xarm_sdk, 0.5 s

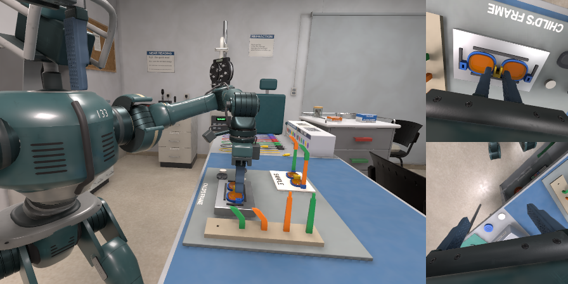R 378 -176 304, 0 0 -100, 0 100 0, 110. L 398 260 51, -1 0 -100, -49 87 0, 22. Base. Camera 662 -257 300, -55 81 -23, 82 57 3
right.set_servo_cartesian([377.7, -175.5, 304.2, -180.0, 0.0, -180.0])
right.set_gripper_position(850)
left.set_servo_cartesian([397.6, 259.8, 50.7, 179.7, -0.3, -150.7])
left.set_gripper_position(173)
base.move(0.0, 0.0, 0.0)

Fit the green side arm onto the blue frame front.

right.set_servo_cartesian([377.8, -175.5, 304.1, -180.0, 0.0, -180.0])
left.set_servo_cartesian([433.0, 250.5, 87.4, 179.7, -0.3, -150.7])
